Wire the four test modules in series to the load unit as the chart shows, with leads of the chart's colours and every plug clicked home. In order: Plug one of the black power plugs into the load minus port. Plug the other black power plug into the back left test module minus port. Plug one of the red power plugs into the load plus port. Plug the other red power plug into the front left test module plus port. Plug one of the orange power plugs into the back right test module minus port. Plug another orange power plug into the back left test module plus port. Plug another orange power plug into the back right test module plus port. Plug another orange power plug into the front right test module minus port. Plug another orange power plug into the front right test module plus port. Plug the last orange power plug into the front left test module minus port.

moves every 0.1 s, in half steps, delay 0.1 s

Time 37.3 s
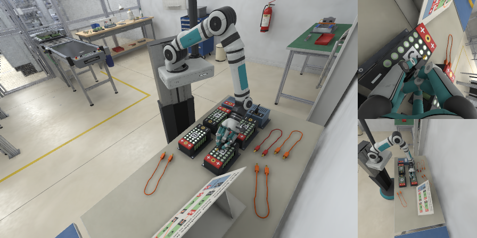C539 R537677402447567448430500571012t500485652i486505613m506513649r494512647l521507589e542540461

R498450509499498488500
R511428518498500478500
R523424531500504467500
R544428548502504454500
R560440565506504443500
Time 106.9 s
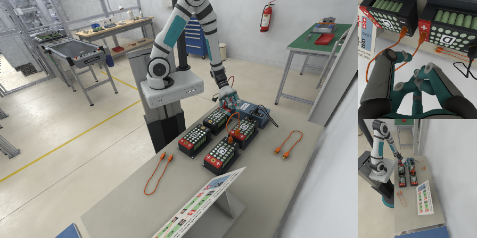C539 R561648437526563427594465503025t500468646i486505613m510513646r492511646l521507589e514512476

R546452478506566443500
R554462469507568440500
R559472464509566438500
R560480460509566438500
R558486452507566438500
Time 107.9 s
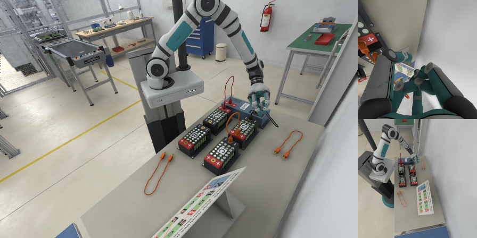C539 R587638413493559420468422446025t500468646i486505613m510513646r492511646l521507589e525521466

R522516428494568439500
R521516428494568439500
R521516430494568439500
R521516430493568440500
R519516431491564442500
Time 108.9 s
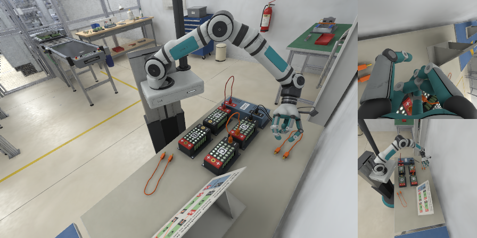C539 R598647379471571436408498539025t500468646i486505613m510513646r492511646l521507589e537541444

hold
hold
hold
hold
B499501500
B497505500
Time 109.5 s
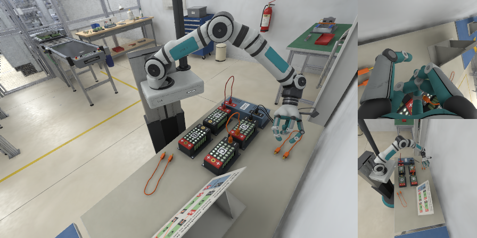C539 R598647379471571436409500541025t500468646i486505613m510513646r492511646l521507589e537542443

B492511500
B487518500
R500498506 B483524500
B479530500
B476534500
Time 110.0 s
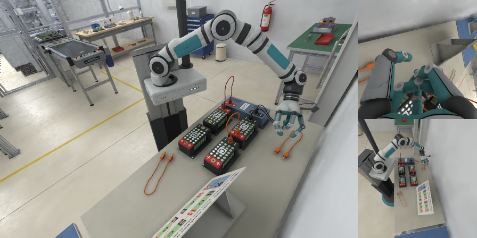C539 R604647388471571436409500541025t500468646i486505613m510513646r492511646l521507589e542542450

B475536500
B474537500
B474537500
B475535500
B477532500
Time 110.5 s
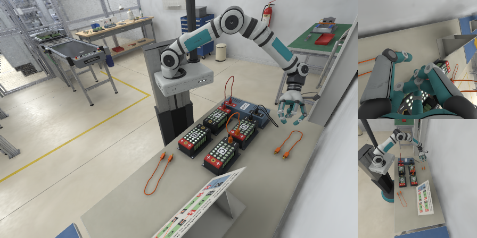C539 R617647408471571436409500541025t500468646i486505613m510513646r492511646l521507589e555542470

B480528500
B484523500
B488517500
B493510500
hold
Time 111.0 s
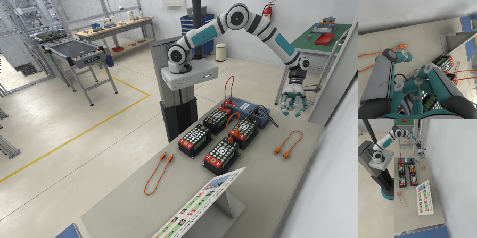C539 R626647421471571436409500541025t500468646i486505613m510513646r492511646l521507589e564542484

hold
hold
hold
hold
hold
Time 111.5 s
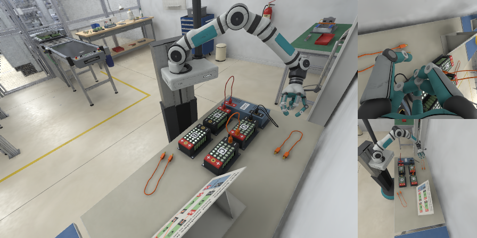C539 R626647420471571436409500541025t500468646i486505613m510513646r492511646l521507589e565542485

hold
hold
R499522498502508499500
R501548498504516499500
R502570493504522499500
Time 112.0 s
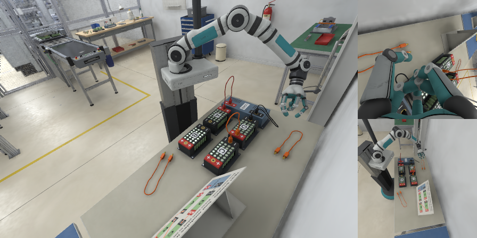C539 R626651420469571438410500545025t500468646i486505613m510513646r492511646l521507589e566544484

R504578491503526497500
R499584490505528495500
R497582488505528495500
R492578486505526495500
R487574483505524495500
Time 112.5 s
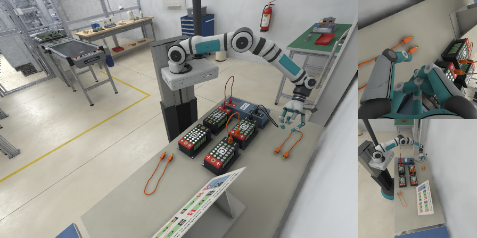C539 R627673418456575450424499565025t500468646i486505613m510513646r492511646l521507589e572567479

R483560482503522495500
R483544484503518495500
R487520491
R493504498
hold
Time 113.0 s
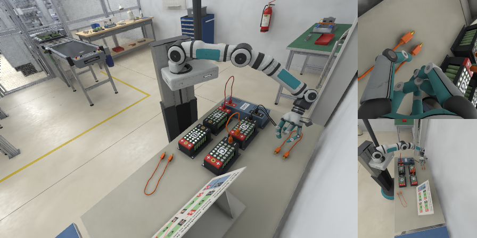C539 R624685414452578459435500576025t500468646i486505613m510513646r492511646l521507589e572585473

hold
R482516486498500501500
R466532472496498501500
R461538471497498503500
R469534477497500503500
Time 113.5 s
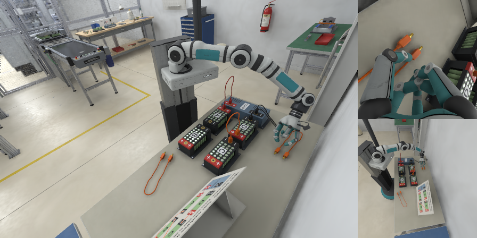C539 R620690410452577457434500575025t500468646i486505613m510513646r492511646l521507589e571586472

R479532485497500503500
R489526488497500503500
R494516493
R497510497
hold
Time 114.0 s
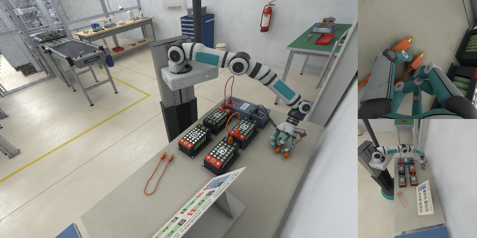C539 R616697406450574456434500575025t500468646i486505613m510513646r492511646l521507589e569595470

Rt500505497r499500501
Rt500509493r497500501
Rt500508494r495500502
Rt500512499m494492499r497499502
Rt500519501r508485492
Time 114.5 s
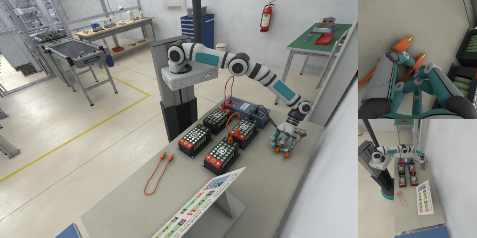C539 R616697406450574456434500575018t500477639i486505613m510513646r493511646l521507589e569596470

Rm494493499
Rm492489496r507484491
Rt500513494m491487494r505484491
Rt500513493
Rt500514493r505484491
Rm493488493
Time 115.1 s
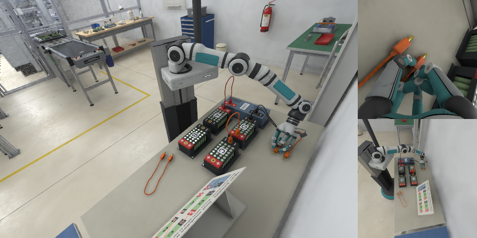C539 R617697406450574456434501575013t500483647i486505613m507511650r494511648l521507589e569596470

Rt500515492r504485492
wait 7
Rt500529484m496492494r508485489
Rt500534478r509484488
Rt500534477r508483488
R494502502t500533476r506479488
Rt500532475r504476488
Rt500532474m494484493
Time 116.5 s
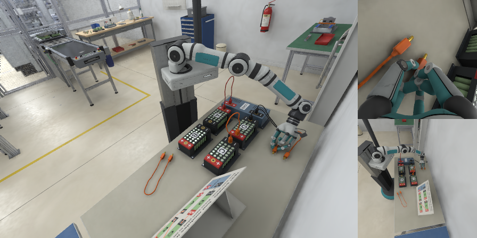C539 R617697406450574456434500575017t500493645i486505613m510519651r497520649l521507589e569596470

hold
hold
hold
Rt500482506m504492497r492482495
Rt500481504m505492497
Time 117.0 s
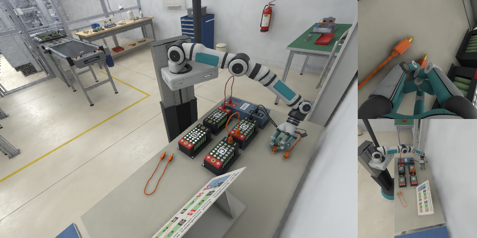C539 R617697406450574456434500575019t500497644i486505613m510523652r496524650l521507589e569596470

Rt500480503m504493497r492483495
Rt500480501r494490497
Rt500481499m501499499r495494498
Rt500481498
Rt500494500
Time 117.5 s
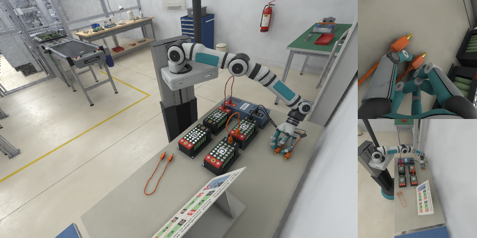C539 R616697406450574456434500575027t500465649i486505613m514514649r492505643l521507589e569596470

Rt500502501
Rt500506502
hold
hold
Rt500501500
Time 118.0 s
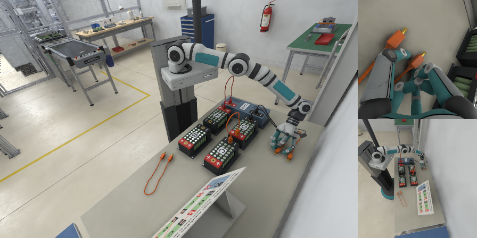C539 R616697406450574456434500575029t500462649i486505613m514514648r491504643l521507589e569596470

hold
R498494499
R497490495500502500500
R497494495
R496500499
hold
Rt500501499
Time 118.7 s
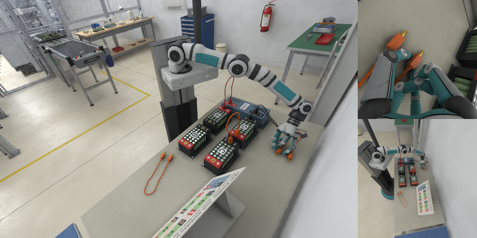C539 R617697405449574456435500576030t500463649i486505613m514514648r488503643l521507589e569598470

hold
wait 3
R495498503
hold
hold
hold
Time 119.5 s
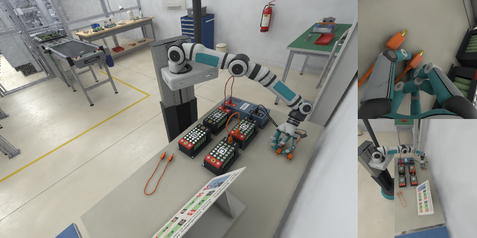C539 R616697405449574456435500576029t500464648i486505613m514514648r489503643l521507589e569597470

Rt500488498m489490496r507500502
Rt500511498m489491497r508501502
Rt500518502r509497497
Rt500516504r507496495
Rt500518500
Rt500525493r509494492
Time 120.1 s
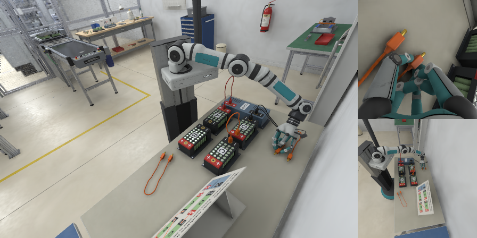C539 R616697405449574456435500576012t500473651i486505613m507507647r495503644l521507589e569597470

Rt500533485r513490488
Rt500536480r515486485
Rt500536479r512483485
Rt500535478
Rt500535477m487488492
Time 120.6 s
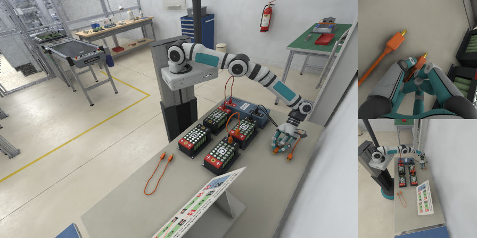C539 R616697405449574456435500576014t500485651i486505613m512512650r501513645l521507589e569597470

hold
hold
hold
hold
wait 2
R494472500499494504500
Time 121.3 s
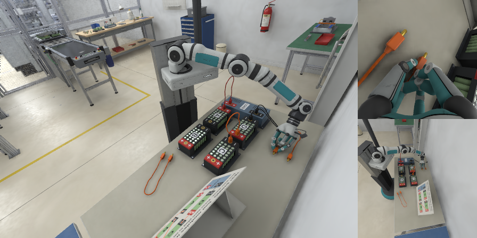C539 R616697405449574456435500576015t500488650i486505613m512514651r501515645l521507589e569597470

R491444496499488511500
R490418492500484515500
R485406490498482517500
R485394483496478518500
R484388479498474517500
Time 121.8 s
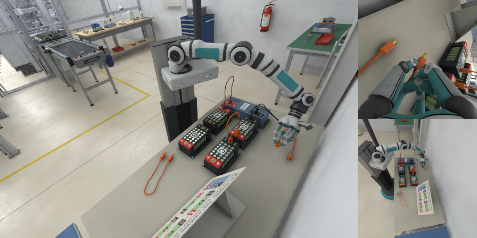C539 R614679403447568448426493567015t500488650i486505613m512514651r501515645l521507589e570581470

R483382474498472517500
R484378469500470515500
R486374469500468516500
R487372466502464516500
R489370466505462517500
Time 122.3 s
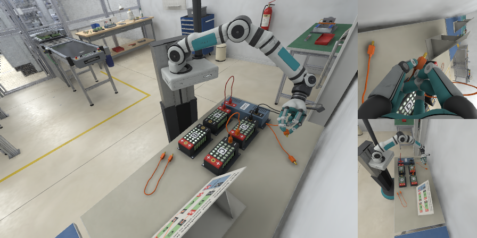C539 R611647394455560434412481543015t500488650i486505613m512514651r501515646l521507589e565553472

R492366463507460517500
R499366465507456519500
R504364468507454519500
R511364472506456521500
R513362472506456521500
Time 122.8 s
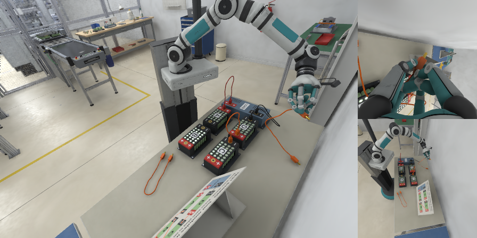C539 R612612385474559423407464504015t500488650i486505613m512514651r501515646l521507589e550527475

R512362474506456523500
R507360478505456526500
R499360480503456526500
R489360482501458527500
R475360490499460529500
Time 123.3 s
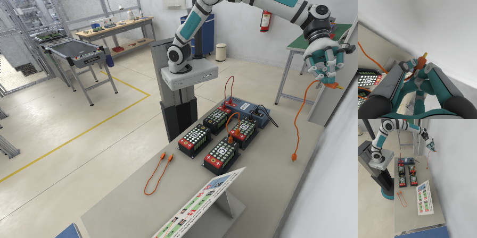C539 R615575378493558419424445467015t500488650i486505613m512514651r501515646l521507589e536513479

R460362496498460532500
R438366500497462534500
R418376503495464536500
R397402500497468542500
R379432495496472547500
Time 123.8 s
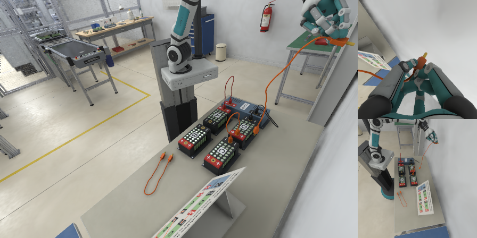C539 R600540377505556417460425447015t500488650i486505613m512514651r501515646l521507589e517501488

R373468488495474553500
R373492482496476557500
R376506477493476560500
R379512472489474561500
R378518468486472564500
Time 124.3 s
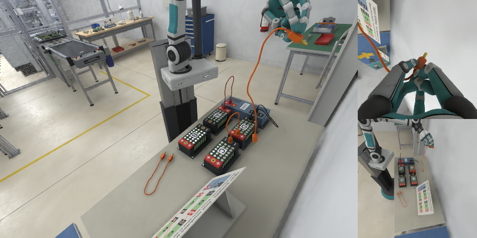C539 R567536372498552414515416449015t500488650i486505613m512514651r501515646l521507589e499496498

R377520464482470565500
R377522464481468561500
R377522464484468556500
R377520466487468547500
R377516466491470536500
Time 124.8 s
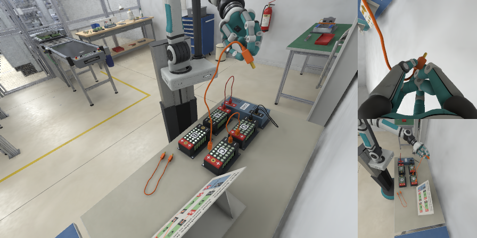C539 R535541362500536407570434474015t500488650i486505613m512514651r501515646l521507589e490495507

R377508466496474518500
R381502465501478504500
R388496465503482495500
R392496466503482495500
R394500468503478505500
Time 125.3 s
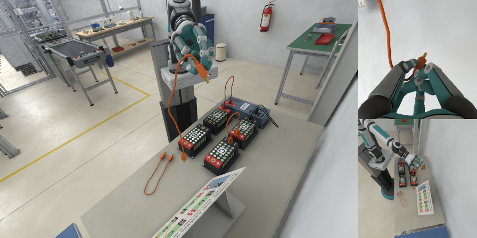C539 R505543352517535408580441492015t500488650i486505613m512514651r501515646l521507589e489495509

R393506470505476517500
R398514473509480527500
R404524473511488534500
R412542473514494538500
R419562476518500537500
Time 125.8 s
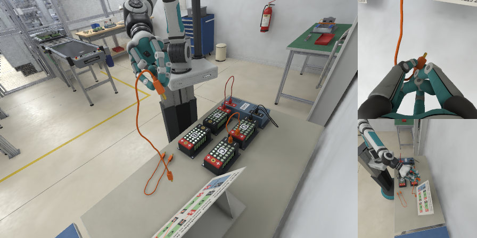C539 R478547345523547415591459503015t500488650i486505613m512514651r501515646l521507589e487495496

R428588479519504532500
R438606483518506530500
R449622487518506530500
R458628490515508527500
R474632496510510524500
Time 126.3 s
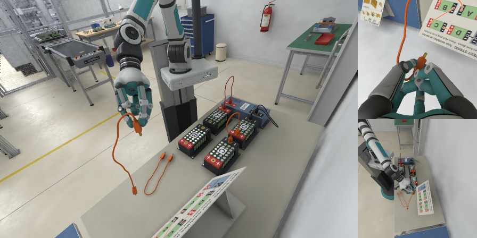C539 R460575339505566425599488496015t500488650i486505613m512514651r501515646l521507589e482499481

R488632503508510521500
R512630515503510518500
R529624525500510515500
R534596528499506511500
R529564525498502509500
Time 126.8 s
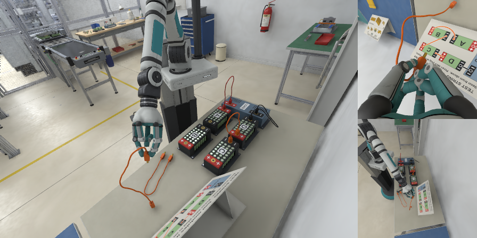C539 R461610342488569428599504487015t500488650i486505613m512514651r501515646l521507589e482504467

R525548524498502507500
R525546523499500504500
R528548522499500504500
R544564534496496509500
R568586553495490512500
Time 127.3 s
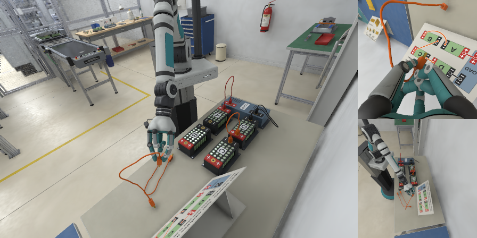C539 R468624347483566427599510486015t500488650i486505613m512514651r501515646l521507589e485507462

R584588567494482508500
R592578573495474503500
R594564575497468497500
R595554572499464490500
R593548571502462485500
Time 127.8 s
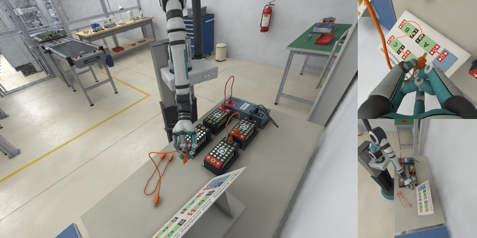C539 R493645365497563422599514507015t500488650i486505613m512514651r501516646l521507589e492512455

R590548567506462482500
R584552559509464479500
R575556551511468479500
R558556539510474483500
R538552525511480487500
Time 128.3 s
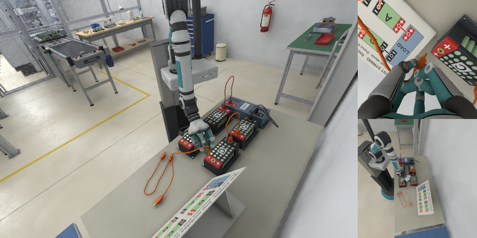C539 R517659381531565431593496538015t500488650i486505613m512514651r501516646l521507589e495518447

R516534514508488492500
hold
hold
hold
hold
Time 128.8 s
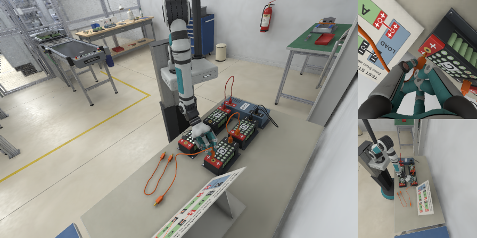C539 R520665383539566436589490544015t500488650i486505613m512514651r501516646l521507589e495524442

hold
R500500500
R502500499
R500498500
hold
hold
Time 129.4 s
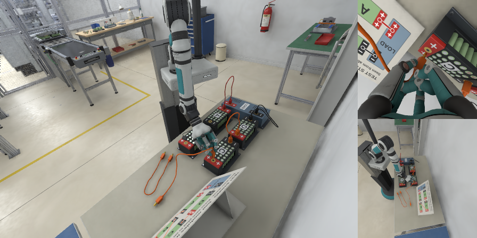C539 R521665383539566436589490544015t500488650i486505613m512514651r501516646l521507589e495524441

R501504498504500501500
R504510493511500501500
R503510495509500502500
R499508498
R499510502
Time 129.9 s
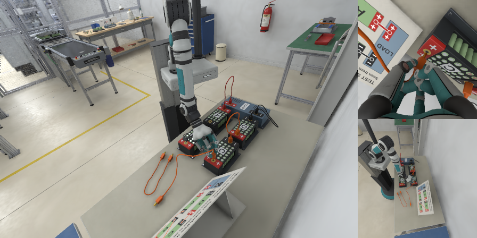C539 R521668382538570440589488543015t500488650i486505613m512514651r501516646l521507589e495524441

R499512502
R499514502
R499516502
R499522504
R499526504
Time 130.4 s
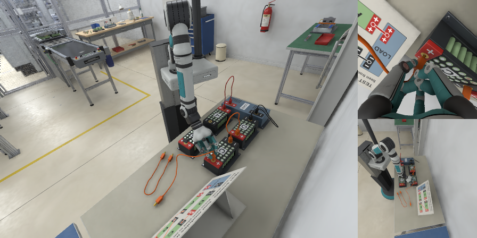C539 R521671382538570439589488543015t500488650i486505613m512514651r501516646l521507589e496527439

R500524506
R500526506
hold
hold
R503508505
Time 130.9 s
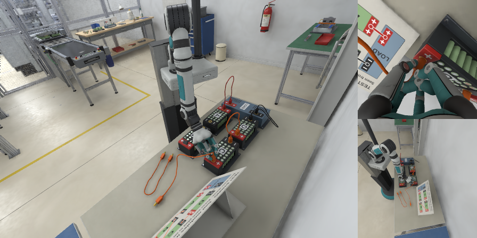C539 R521673382539569438589489543015t500489650i486505613m510515651r500517646l521507589e496530436

R506502507
R506502507
hold
hold
Rt500483503m503505499r485492500
Rt500481502m506509500r484493501
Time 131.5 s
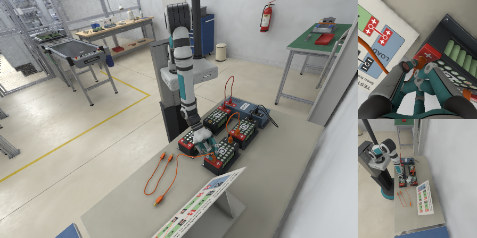C539 R521673382538570439590489543015t500489650i486505613m511515651r501516646l521507589e496529437

Rt500480502m506509500r483495501
Rt500480500m498498497r483494500
Rt500482499m495493496r490494499
Rt500492499m495493497r500494499
R498498501t500501498r512500499
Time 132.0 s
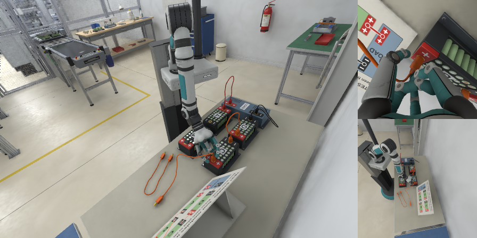C539 R522674383538570440589489543041t500459652i486505613m512517648r478508647l521507589e497529437

Rt500507498r512503500
Rt500505498r518505498
Rr518504497
Rr520502496
Rm499498500r520501494
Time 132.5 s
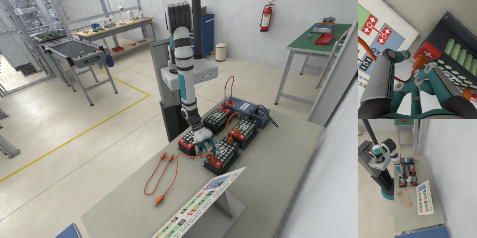C539 R522673382538569439589489543032t500463649i486505613m510514647r486510647l521507589e497529437

R497502511m498497499r521499493
R494490531504498501500m497496498r521499492
R488470549m496495497r521498491
R483446546t500501500m498498499r510499495
R482428534502500499500t500503498m496501499r496501501
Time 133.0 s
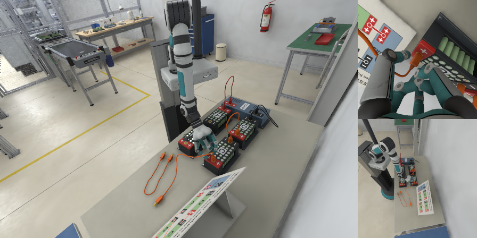C539 R521670387539570440589488543027t500463649i486505613m513511647r501510643l521507589e495525440

R488436518t500503498m496502500r492501503
R495466505t500503498r492501503
Rt500502499
Rt500502499r497501501
R498490501t500502499
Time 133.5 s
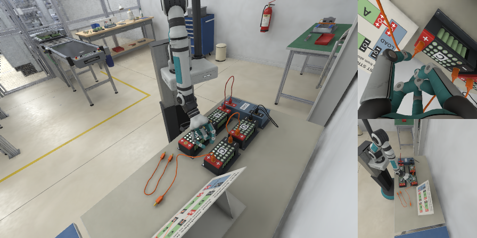C539 R519658391539571441589487543026t500467647i486505613m509513647r493511646l521507589e493515451

R498466501
R499442498500498500500
R503428495498498501500
R504424493498500501500
R506432492498502501500
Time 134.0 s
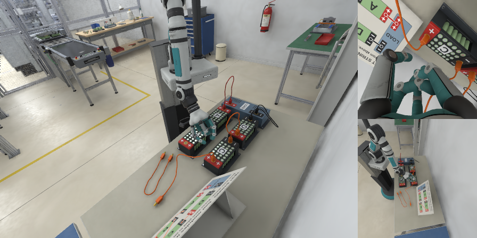C539 R519648390539571441589488544025t500468646i486505613m509513647r492512646l521507589e493508461

R504450493
R501474498
hold
hold
hold
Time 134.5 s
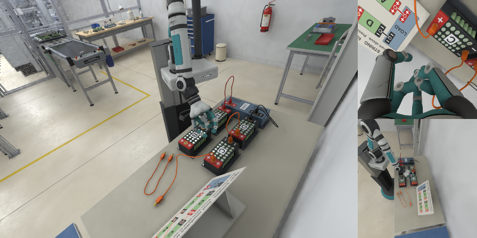C539 R520637389538570440589489543025t500468646i486505613m509513647r492512646l521507589e493502472

hold
hold
R499498502
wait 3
B499498500
B498492500
B497485500
